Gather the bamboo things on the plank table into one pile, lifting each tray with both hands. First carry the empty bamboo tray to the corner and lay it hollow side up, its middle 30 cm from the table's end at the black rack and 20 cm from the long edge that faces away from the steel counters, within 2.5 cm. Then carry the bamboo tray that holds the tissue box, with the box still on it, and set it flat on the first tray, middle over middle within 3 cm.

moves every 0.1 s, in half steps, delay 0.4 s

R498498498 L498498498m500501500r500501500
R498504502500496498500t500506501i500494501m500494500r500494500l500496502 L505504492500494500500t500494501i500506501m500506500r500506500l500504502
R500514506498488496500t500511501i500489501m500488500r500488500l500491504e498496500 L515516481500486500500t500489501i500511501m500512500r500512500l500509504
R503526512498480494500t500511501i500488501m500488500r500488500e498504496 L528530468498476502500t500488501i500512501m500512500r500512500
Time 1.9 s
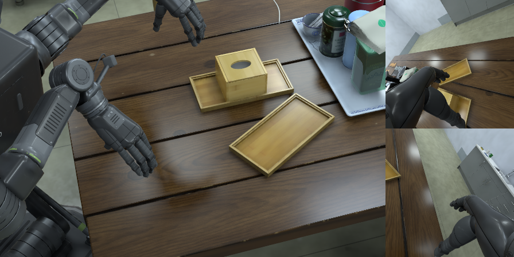C547 R453760478500600500586500449096t515488623i521606624m504606625r487607622l472604602e398725419 L477753572500600500414500551096t515512623i521394624m504394625r487393622l472396602e430754639

R503532516497474492500t500512500i500488500m500488500r500488500e497512492 L537542458498468502500t500487500i500512500m500512500r500512500
R503538520497470492500t500512500i500489500m500488500r500488500l501494503e501528490 L543546453498464502500t500488500i500511500m500512500r500512500l501506503
R503542522497468490500t500512500i500489500m500488500r500488500l501490503e501530490 L545550451498462502500t500488500i500511500m500512500r500512500l501510503
R503544522497466490500t500513500i500489500m500488500r500488500l501485502 L547550451496462502500t500487500i500511500m500512500r500512500l501515502
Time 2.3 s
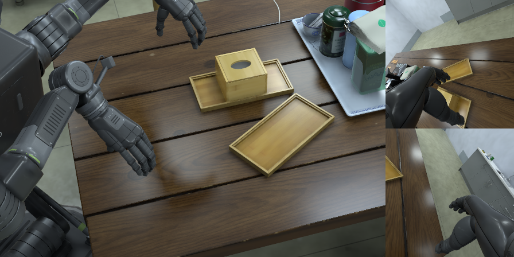C547 R454763480503600499591497458080t515499624i521594626m504594625r488595622l472596606e398725419 L481757568499600499408499540079t515500624i521406626m504406625r488406622l472404606e432752638

R503542520497466490500t500511500i500489500m500488500r500488500l500486501 L547550449496462502500t500489500i500511500m500512500r500512500l500514501
R503542520499468490500t500510500i500488500m500488500r500488500l500488500 L545548449496462502500t500490500i500512500m500512500r500511500l500512500
R503542520501468488500t500508500i500494500m500495500r500495500l500495500 L545548451496462502500t500492500i500506500m500505500r500505500l500505500
R505542520501466488500t500502500i500495500m500496500r500496500l500495500 L545550451496462500500t500498500i500505500m500504500r500504500l500505500e549458451
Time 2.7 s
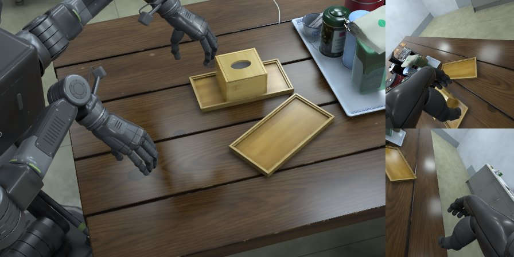C547 R455771484508600498597491476054t515512624i521581626m504581625r488581622l473585609e397730416 L489766559497600497402497518053t515487624i521419626m504419625r488419622l473415609e440745634

R503542520501466490500t500503500i500498500 L545548451496462500500t500497500i500502500l500503500e550454443
R503544520501468490500i500497499 L545546451496462500500t500498499i500503499e552454433
R503544520501468490500t501508498i500495499m500497499l500499500 L543550451496460500500t500492498i500505499m500503499e551456425
R503544520501468490500t500502500i500499500m500499500 L543552453496462500500t500499500i500499500m500501500e547462423
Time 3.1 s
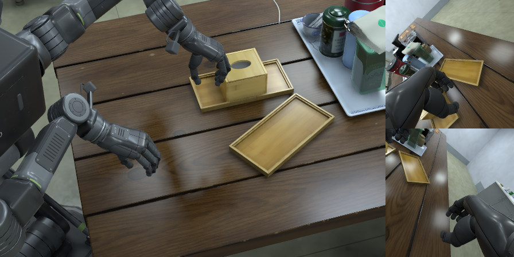C547 R457781489517599500599483502033t515522624i521570626m504571625r488571622l473574609e396738413 L500778548496600493401495489033t515477624i521430626m504430625r488429622l473426609e450738624

R503544518503466490500i500502500 L541554455496462500500m500499500e543464419
R505544518505466490500t499497501 L539560457496462500500m500499500e540470413
R505546518505468490500i500502500 L537564458496460498500i500499500m500499500e540480405
R503546516505468490500t500499500 L534572462496462498500t500501500e536490405
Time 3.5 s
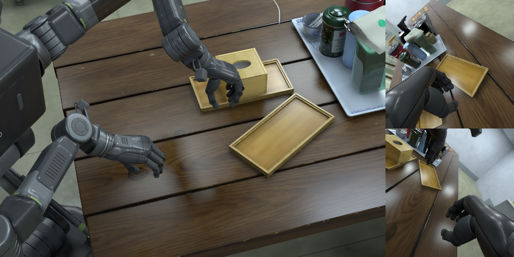C547 R458790493522597505594477524026t515527624i521567625m504569625r488570622l473572609e394746411 L509789538497599490407493463026t515473624i521432625m504432625r488430622l473428609e460729610

R503546514505470490500 L528578468496464498500e533508414
R503540510503474492500 L519574479496470498500
R501536508504480494500 L509562487498478498500
R500522504504488496500 L502538496498488498500
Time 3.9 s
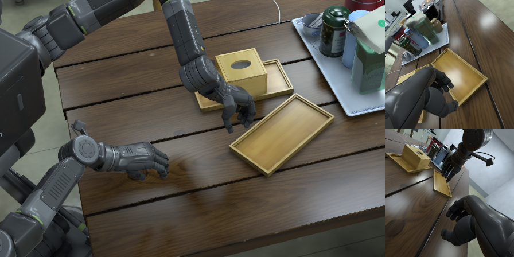C547 R460799496526596513586471542030t515524624i521569625m504569625r488570622l473572609e392754408 L517801531500599487419492443030t515475624i521430625m504431625r488430622l473428609e468724591

L498516498
hold
R498498500500500500500 L496498500500500500500
hold
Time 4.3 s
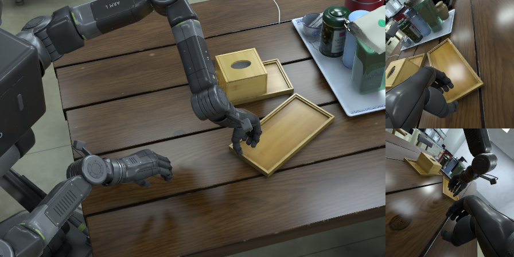C547 R461807498528594520577466553030t515524624i521569625m504569625r488570622l473572609e390759407 L520815527502599485429491430030t515476624i521430625m504431625r488430622l473428609e472729581

L498498500
hold
R496494498
hold
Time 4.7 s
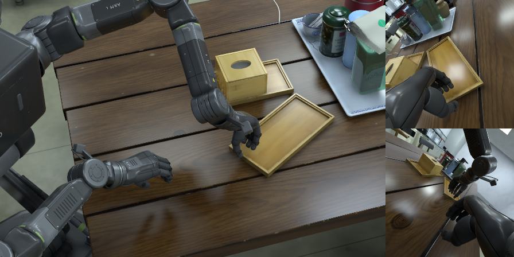C547 R461807498528594520577466553030t515524624i521569625m504569625r488570622l473572609e390759408 L520815527503599485429491430030t515476624i521430625m504431625r488430622l473428609e472729581

hold
hold
hold
L498502498
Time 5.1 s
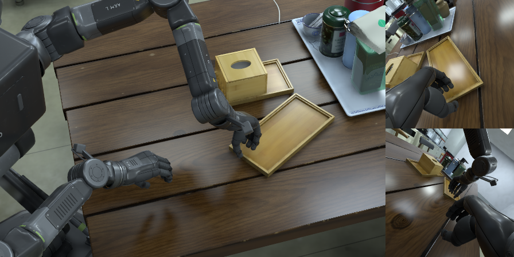C547 R460806498528594520577466553030t515524624i521569625m504569625r488570622l473572609e390759407 L520815527502599485429491430030t515476624i521430625m504431625r488430622l473428609e472729581

L500506496
L502508496
L502508496
L500508498
L498510498
L496510500
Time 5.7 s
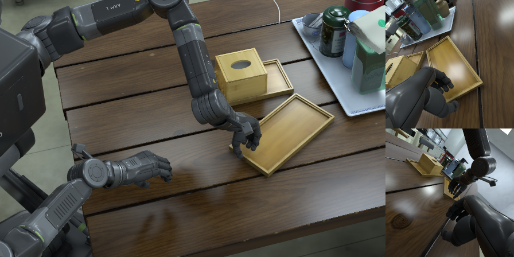C547 R460806498528594520577466553030t515524624i521569625m504569625r488570622l473572609e390759407 L520816527502599485429491430030t515476624i521430625m504431625r488430622l473428609e473730580

L496510500
L498508500
L498508498
L498496500
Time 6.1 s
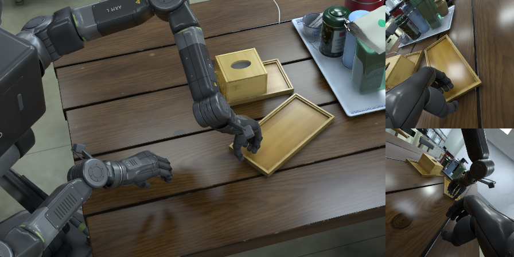C547 R460806498528594520577466553030t515524624i521569625m504569625r488570622l473572609e390759407 L520819527502599485429491430030t515476624i521430625m504431625r488430622l473428609e473731579

Lm500499501
hold
hold
hold
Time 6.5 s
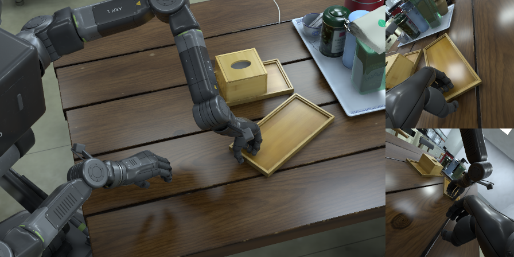C547 R460806498528594520577466553030t515524624i521569625m504569625r488570622l473572609e390759407 L520820527503599486429492430030t515476624i521430625m504431625r488430622l473428609e473731579

L498498498
L496498498
L488496497
L478496497
L468496496
L462496494500502500500
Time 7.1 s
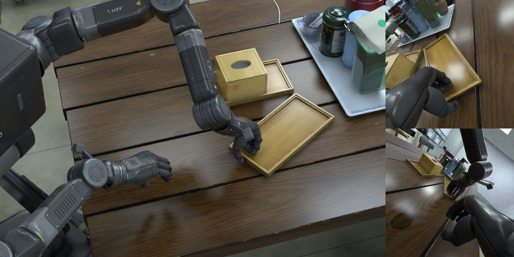C547 R460806498528594520577466553030t515524624i521569625m504569625r488570622l473572609e390759407 L520820527503599485429491430030t515476624i521430625m504431625r488430622l473428609e473731579

L449498491500504500500
L437498488500506500500
L431498486500506500500
L431498488500506500500i500501500m500502500
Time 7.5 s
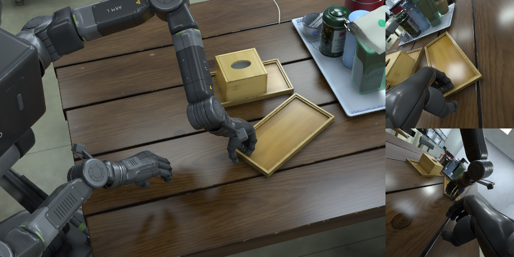C547 R460806498528594520577466553030t515524624i521569625m504569625r488570622l473572609e390759407 L515820526503599485429491430031t515476624i521430625m504430626r488430622l473428609e473730580

L441498490500506502500
L453496493
L474488494500502500500
L494476496500502500500m500502499
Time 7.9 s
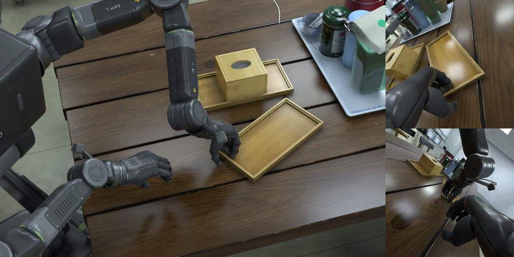C547 R460806498528594520577466553030t515524624i521569625m504569625r488570622l473572609e390759407 L502820524502599485426492433031t515476624i521430625m504430626r488430622l473428609e472729580

R508498505 L512464505
R521498513 L527458516500500502500m500500499
R535500520 L548462533500500504500m500499500
R546500525 L567470548498500504500e487502549
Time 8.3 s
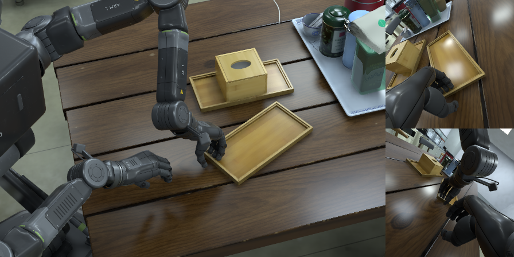C547 R460806498528594520577466553030t515524624i521569625m504569625r488570622l473572609e390759407 L497818523502599485425491435030t515476624i521431625m504431625r488430622l473428609e472727580

R554502529 L582480559498500504500e487512553
R560502532 L586488563500500504500e490508537
R562502534 L588492562500500504500e493496516
R562498532 L588492560
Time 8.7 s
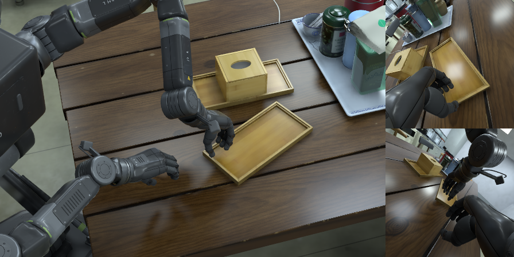C547 R469807502528594520577466553030t515524624i521569625m504569625r488570622l473572609e395758412 L508811530499599484425489435030t515476624i521431625m504431625r488430622l473428609e470725587

R560504532 L588496562500500502500
R562504532 L588498564500500502500
R562506532 L588498562498500502500
R562506530e532500562 L586500561498500502500e511516481
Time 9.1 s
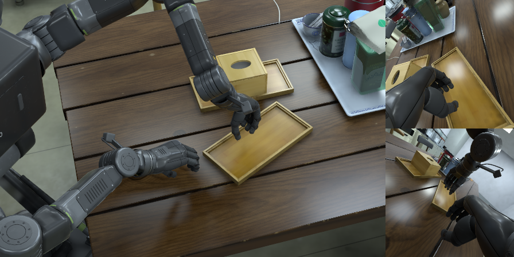C547 R480807508528594520577466554030t515524624i521569625m504569625r488570622l473572609e403756422 L524810541496599484425487435030t515476624i521431625m504431625r488430622l473428609e468725593

R554510529e526516560 L584504559500500502500e516518469
R546512525e520528555 L580506555500500502500
R533516518e513534541 L563516544
R521518511e508532530 L542522529500500500500
